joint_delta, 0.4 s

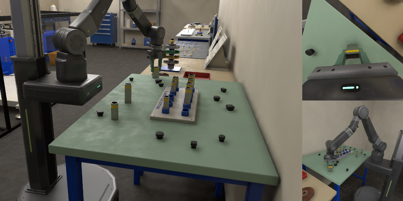R joints -58 53 79 0 48 109, 402 432 52, 0 0 -100, 77 64 0, 40. Torso joints 497. Base. Camera 664 -1194 431, -16 93 -33, 98 18 3

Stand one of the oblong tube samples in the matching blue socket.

R512465513500523467490
